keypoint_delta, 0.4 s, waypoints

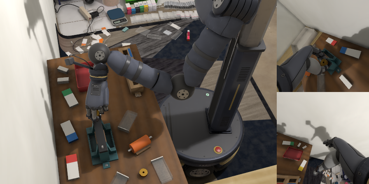R -193 626 985, 0 100 0, -100 0 -1, 96, tips 15 -12 123, 21 106 124, 4 106 125, -13 107 122, -28 104 102. L -159 913 625, 0 100 0, 11 0 99, 20, tips 16 -29 125, 24 -64 125, 6 -64 126, -10 -42 56, -22 -42 51. Camera 1029, 0 79 62, 100 1 0

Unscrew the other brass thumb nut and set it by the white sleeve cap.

R500500500 L492484510502501484500501515t500486496i499507498m500506498r500500500l500500500
